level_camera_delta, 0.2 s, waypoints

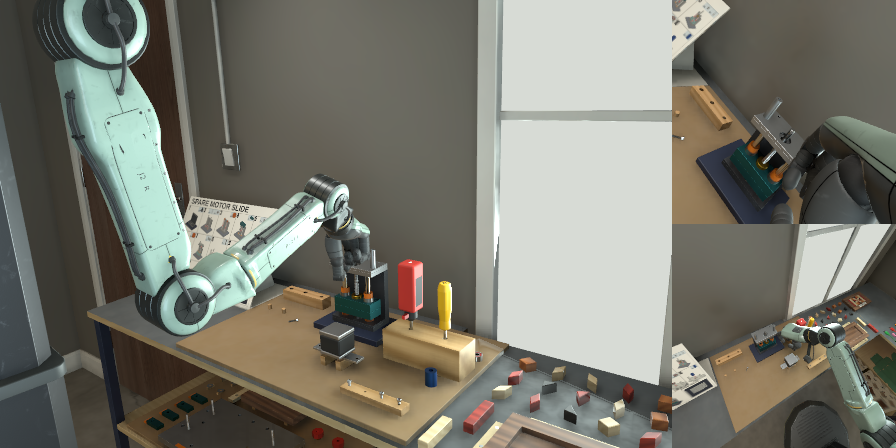R -3 438 1201, 3 99 11, 33 -11 94, 8, tips 22 37 129, 24 75 131, 8 53 89, -14 48 80. Base. Camera 641, -1 26 97, 100 6 0

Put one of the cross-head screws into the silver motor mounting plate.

R501528456499500500500t500501500i500500500m500500500r500500500
